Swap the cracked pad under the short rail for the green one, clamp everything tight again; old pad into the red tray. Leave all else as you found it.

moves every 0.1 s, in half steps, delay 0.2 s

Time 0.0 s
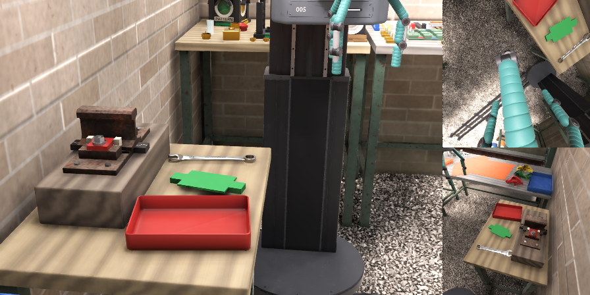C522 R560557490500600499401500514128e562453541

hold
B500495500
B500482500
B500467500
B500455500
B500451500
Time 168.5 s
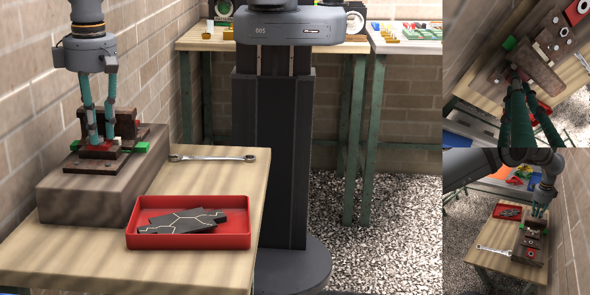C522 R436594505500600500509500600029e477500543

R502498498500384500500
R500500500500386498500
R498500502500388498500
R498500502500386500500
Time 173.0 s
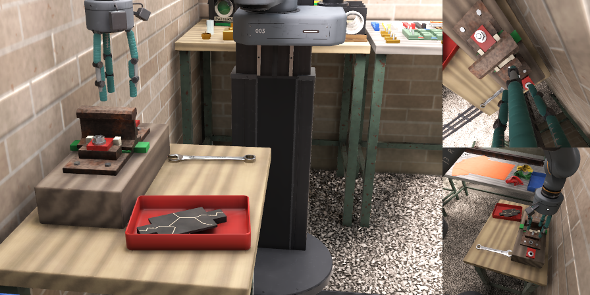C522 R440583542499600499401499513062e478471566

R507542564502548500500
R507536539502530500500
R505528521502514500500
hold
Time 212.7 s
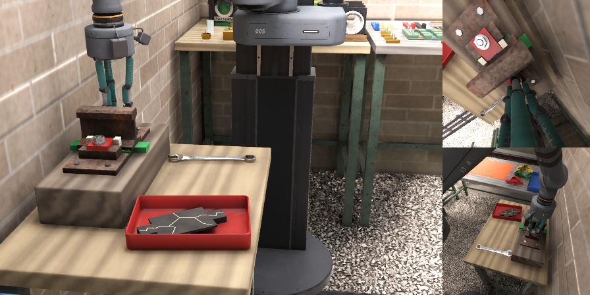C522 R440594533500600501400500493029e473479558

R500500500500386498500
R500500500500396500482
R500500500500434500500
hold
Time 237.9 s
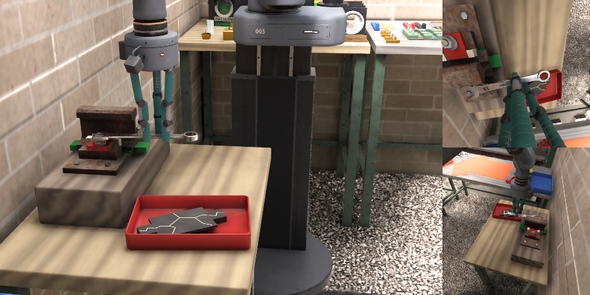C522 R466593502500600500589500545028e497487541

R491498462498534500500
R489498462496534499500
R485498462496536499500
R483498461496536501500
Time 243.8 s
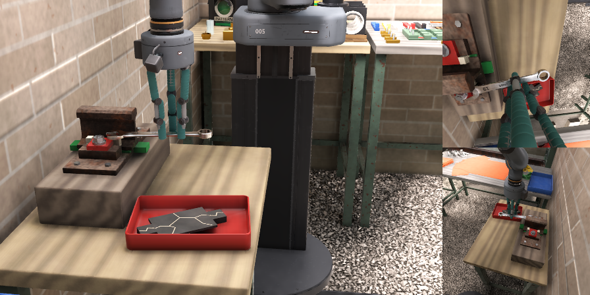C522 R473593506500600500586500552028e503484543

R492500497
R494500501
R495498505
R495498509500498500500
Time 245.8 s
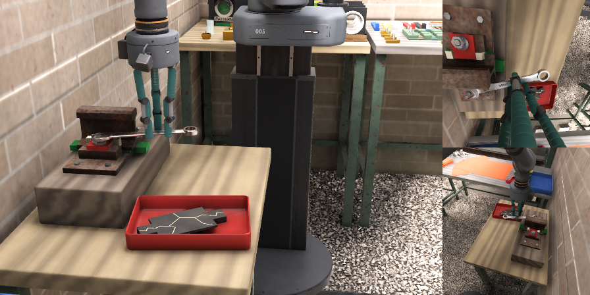C522 R466594508500600500578500562028e498485544

R502500472500524502500
R499500460498534502500
R497500445494542501500
R496500443494542501500
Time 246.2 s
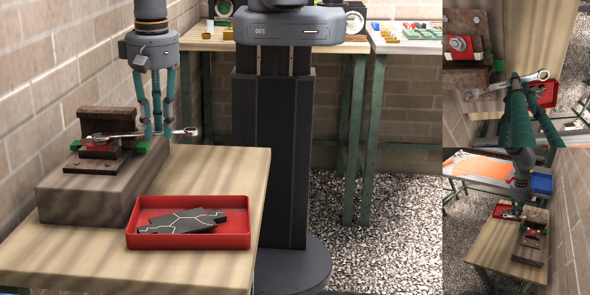C522 R466593507500600502583499556029e498487542

R492500442494540501500
R488500442494542501500
R482500441494542501500
R478500440492542503500
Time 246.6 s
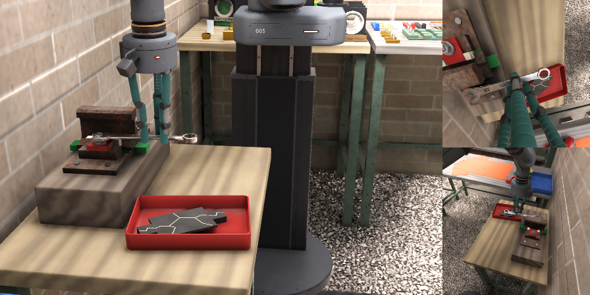C522 R466593499500600503596499529030e496493537

R474498440492542503500
R472498442492540503500
R471498448491534505500
R474498454489526505500
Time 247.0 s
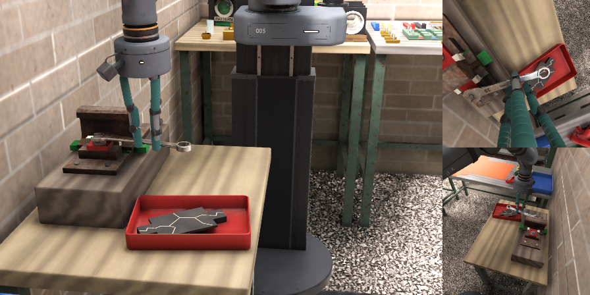C522 R464593493501600504600498505031e494498534

R477498463489516505500
hold
R482498471491508505500
hold
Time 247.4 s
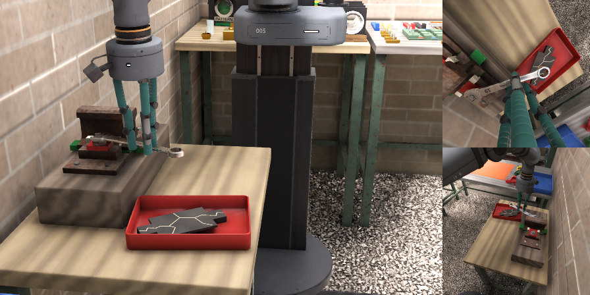C522 R462593489502600503599498490031e491503532

R484498472491506505500
R489498480491496505500
R496498487491486505500
R503498496493482505500
R506498503495482503500
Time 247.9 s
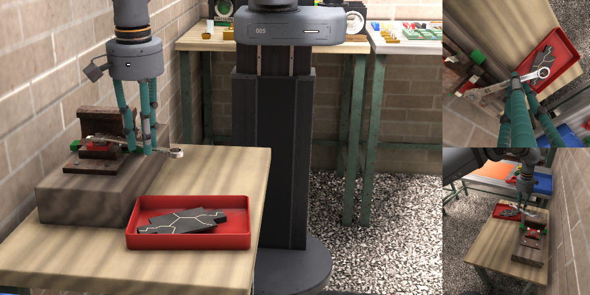C522 R462593489502600502600498491031e492502532

R505500505498490502500
hold
R505498497
R508498497
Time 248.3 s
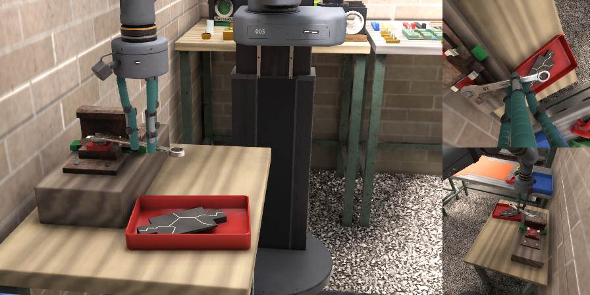C522 R463593490500600500600500504028e495498534

R517498496
R521500495
R523500493
R525500495500498500500
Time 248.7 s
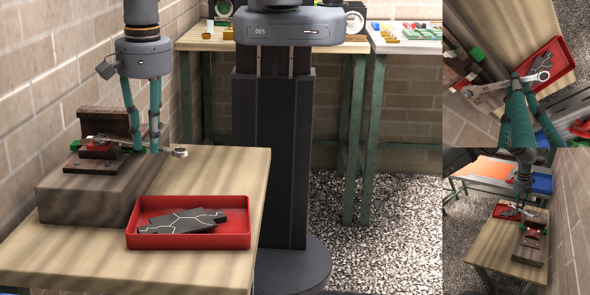C522 R465593489500600499600500503028e496497534

R537498493
R551496493500498500500
R575496496502496500500
R590496508502494500500
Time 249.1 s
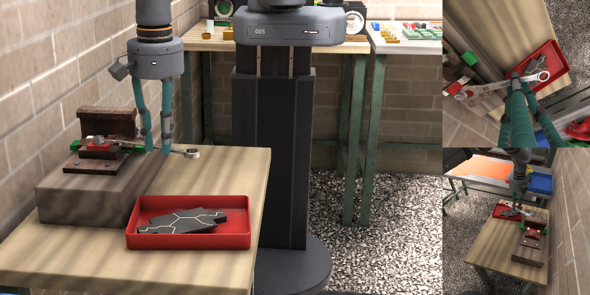C522 R471593488500600499600500504028e500496534

R583498546500488500500
R563500587500484500500
R547500613502482498500
R536500620504482499500
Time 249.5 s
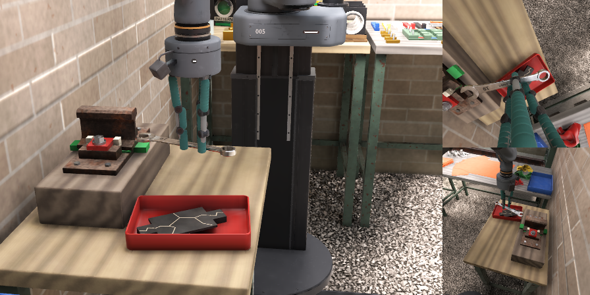C522 R488593491499600499599501510028e513489536

R530504619504482499500
R528506623504480499500e520466563
R520506622504480501500
R516510621502480500500
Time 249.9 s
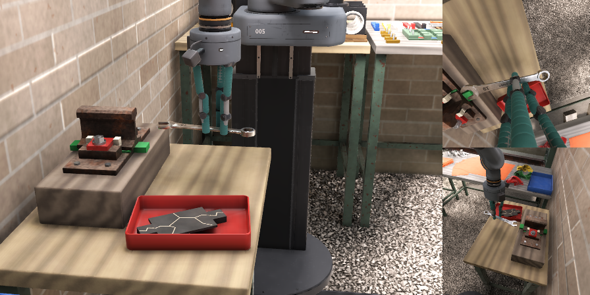C522 R497594519500600498597501525028e522475554

R509524608502480498500
R505540594504482499500
R503562555
R501578520502498500500
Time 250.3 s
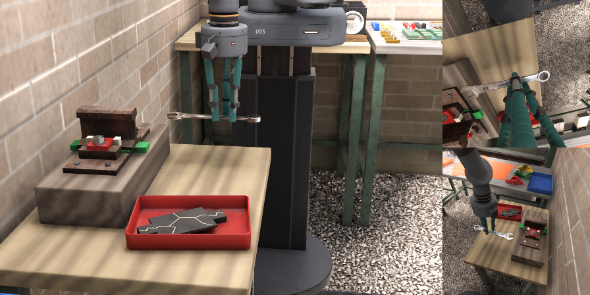C522 R500597542500600498592501538028e521472563

R501584504502498500500
R500578500
R500558500
R500538500
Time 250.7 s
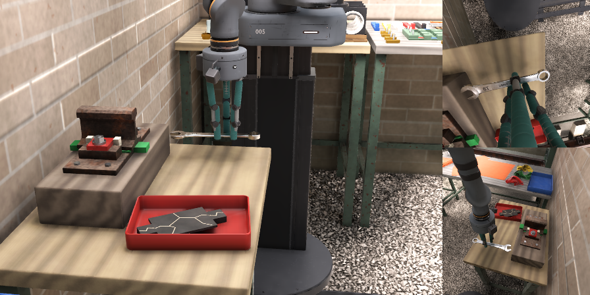C522 R500613549500600500591500542028e512482560

R500524500
R500516500
R500514500
R500512500
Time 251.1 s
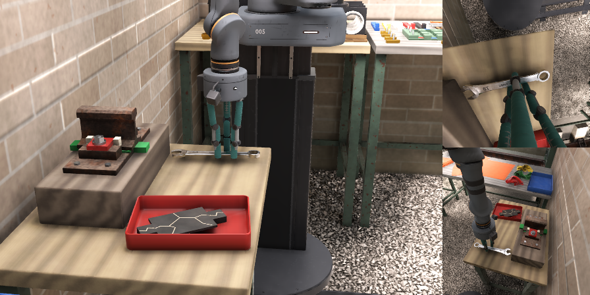C522 R500623549500600500590500543028e508491557

R500508500
hold
hold
R500500500500500500521
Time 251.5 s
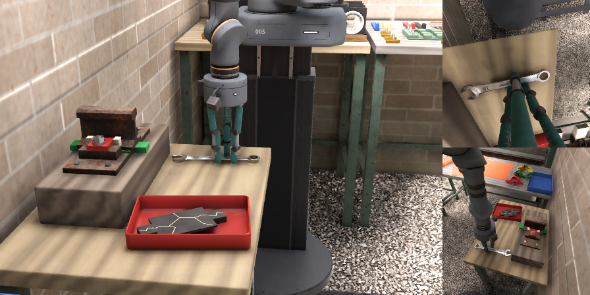C522 R500626549500600500590500543028e508494556

Re480496487
Re480496487
hold
hold
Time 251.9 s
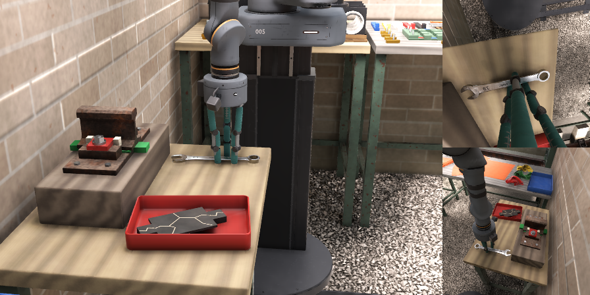C522 R500626549500600500590500543032e507494555

hold
R500496500
R500480500
R500458500
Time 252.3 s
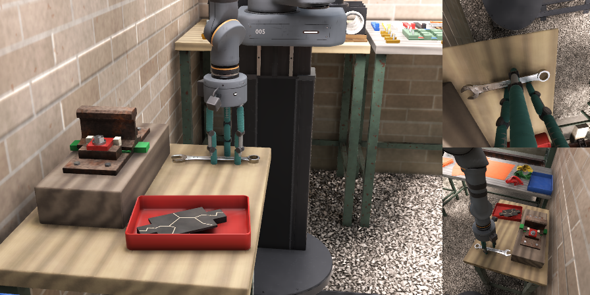C522 R500626549500600500590500543049e506493555

R502436500
R506424499500500500520
R519418496
R529418496
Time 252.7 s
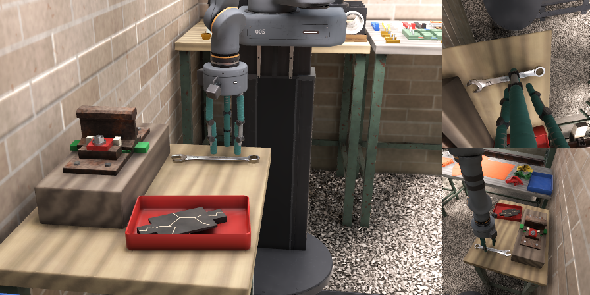C522 R500617549500600500590500543049e509486557

R529440498
R527460498e498452486
R523470497
R517470496e497464492
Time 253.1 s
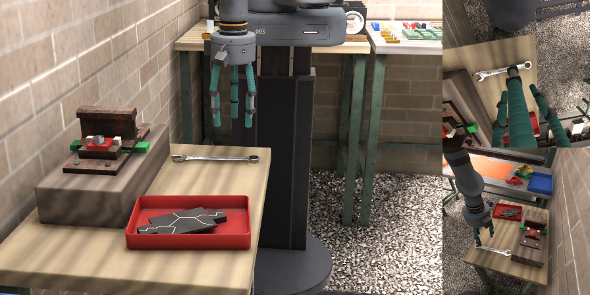C522 R505601549499600499590501543069e521472563

R524468499e517470506
R531460498e550474531
R537450495e568474546
R533454496e559478540
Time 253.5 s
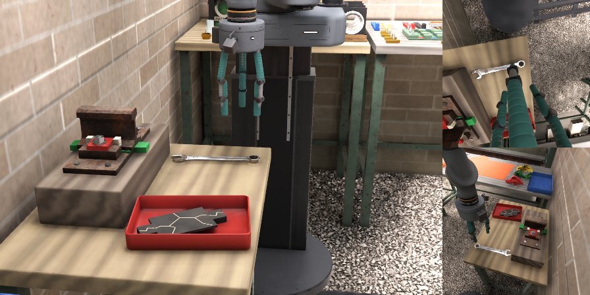C522 R510594548499600500590501543069e522464561

R523466497e542486530
R510484497e522494515
R502496498
R500500500
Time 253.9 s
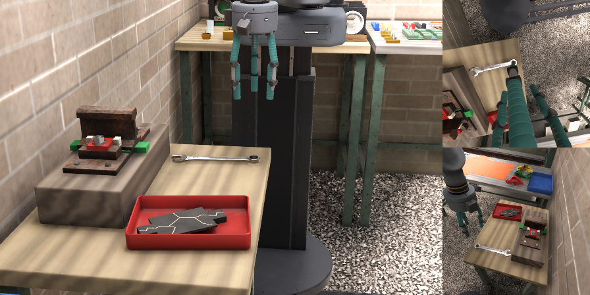C522 R517584547500600499591500543069e534459570

hold
hold
hold
hold
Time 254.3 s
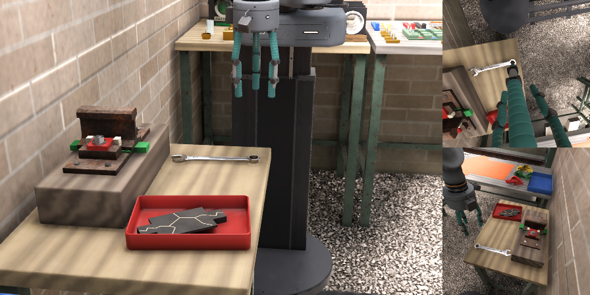C522 R518584547500600500591500543069e535459571

hold
hold
hold
hold
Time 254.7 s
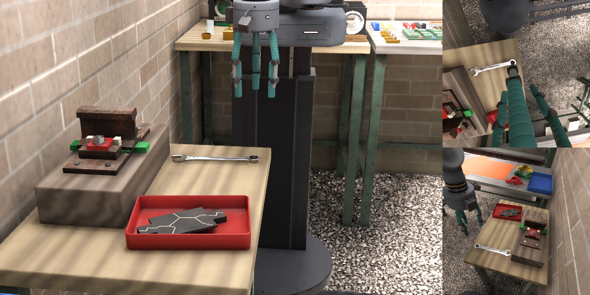C522 R518584547500600500590500543069e535459571

hold
